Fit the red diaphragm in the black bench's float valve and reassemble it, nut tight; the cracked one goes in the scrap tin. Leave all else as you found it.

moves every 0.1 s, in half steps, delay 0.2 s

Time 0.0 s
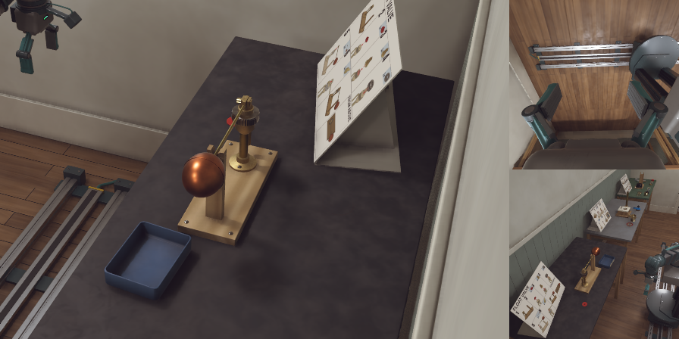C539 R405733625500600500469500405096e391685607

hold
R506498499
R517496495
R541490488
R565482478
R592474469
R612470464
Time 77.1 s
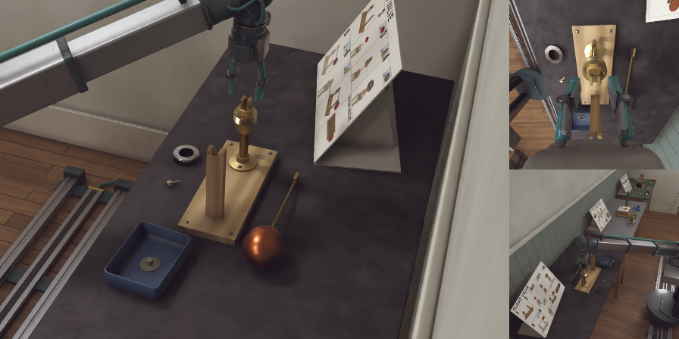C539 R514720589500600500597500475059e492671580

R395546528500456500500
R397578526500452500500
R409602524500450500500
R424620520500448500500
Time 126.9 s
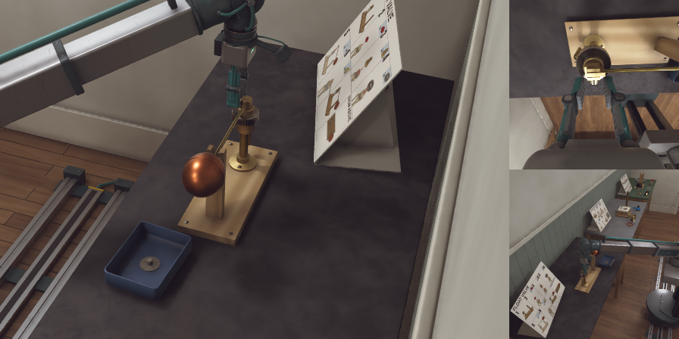C539 R511726590500600500469500405029e489676581

R473426508500500500540
R463426512500500500540
R461432512500500500540
R469450509500500500529
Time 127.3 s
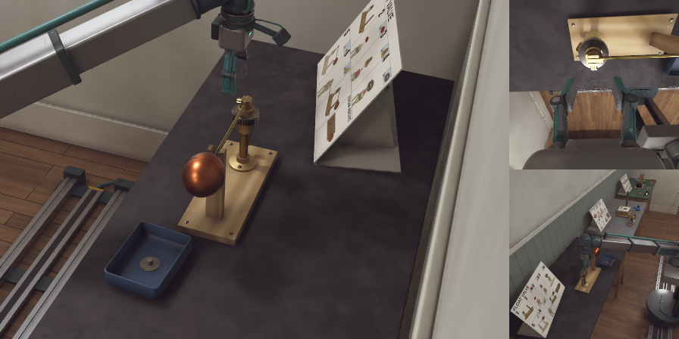C539 R508715591500600500469500405067e486666582

R479466507
R486480504
R494490503
hold
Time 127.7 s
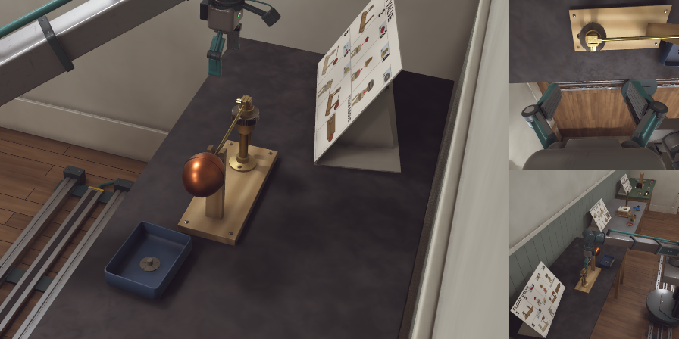C539 R504708592500600500469500405096e483660583

hold
hold
hold
hold
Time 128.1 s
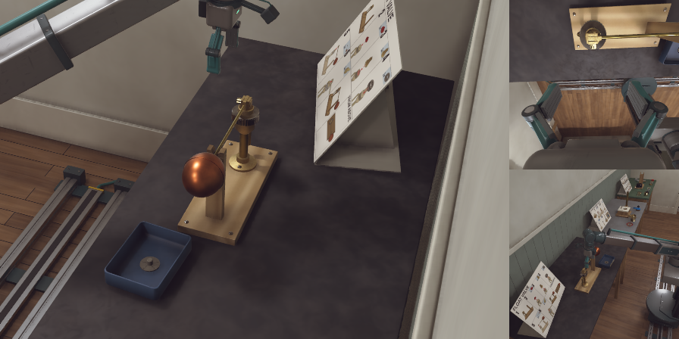C539 R504707592500600500469500405096e482660583

hold
hold
hold
hold
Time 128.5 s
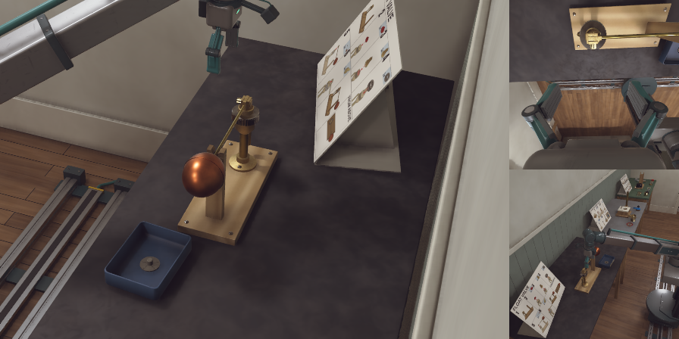C539 R504707592500600500469500405096e482660583

hold
hold
hold
hold
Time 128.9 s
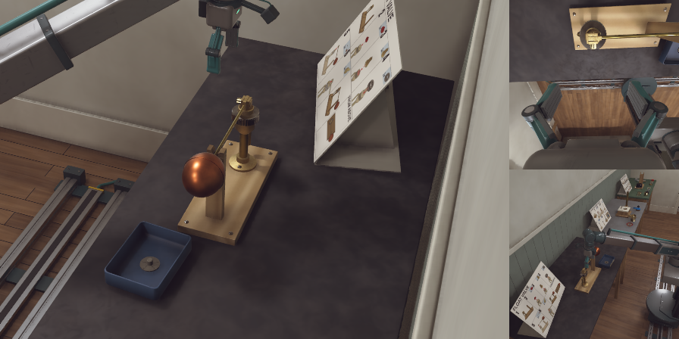C539 R504707592500600500469500405096e482660583

done
